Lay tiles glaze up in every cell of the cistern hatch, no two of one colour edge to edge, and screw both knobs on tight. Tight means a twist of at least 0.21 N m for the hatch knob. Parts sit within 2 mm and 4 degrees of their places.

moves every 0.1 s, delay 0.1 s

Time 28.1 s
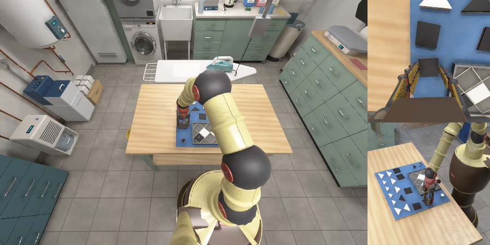C560 R500727375501600500599499510057e520573316

R503477498500499500495
R511470497500494500500
R523471494500486500500
R540481491500475500500
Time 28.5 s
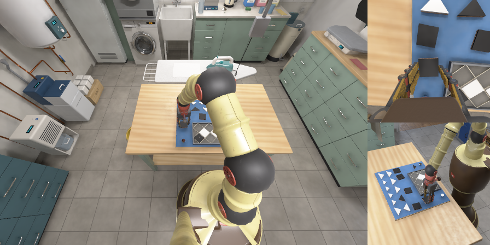C560 R503719374501600500599499516057e525565311

R553493488499467500500
R554502487499466500500
R547505490500470499500
R532508492500479499500
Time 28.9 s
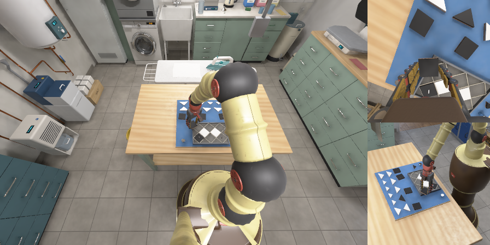C560 R522717370499600500582501557057e535562308

R519509494500487499500
R508505497500494499500
hold
R501498499
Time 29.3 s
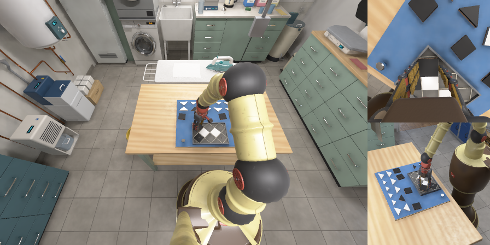C560 R529720368500600499572500570057e537563309

hold
R501499499500500500500
R501502499497500500500
R501506499494500500500
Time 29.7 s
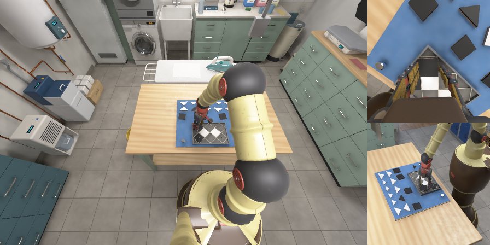C560 R529720368500600498572501570057e537564311

R502506500
R502504500
R501501500
R501500500
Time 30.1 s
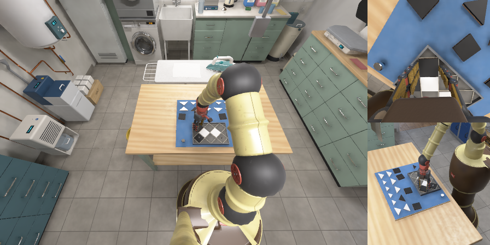C560 R529723368500600494572504570057e537566313

R501499500501500502500
R502500499503500504500
hold
hold
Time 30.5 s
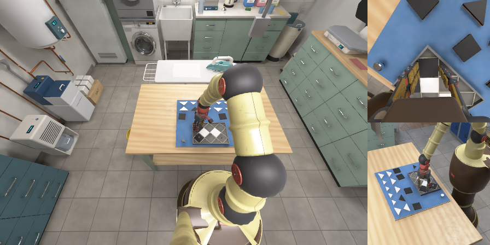C560 R529724368497600497572505570057e538566313

hold
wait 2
R501498499500500500515
R501498499500500500506
hold
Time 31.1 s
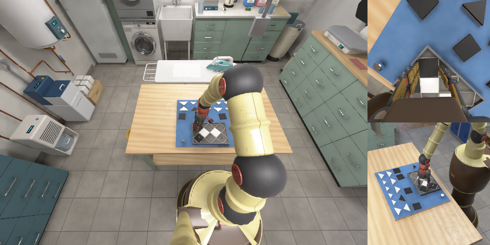C560 R529724368497600496572505570057e538566313

hold
hold
hold
R501494499
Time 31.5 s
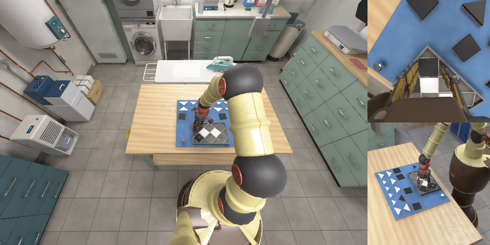C560 R529723368497600496572505570063e538566313

R501486499
R497481503500503500504
R489482509500509500500
R477487519501518500500
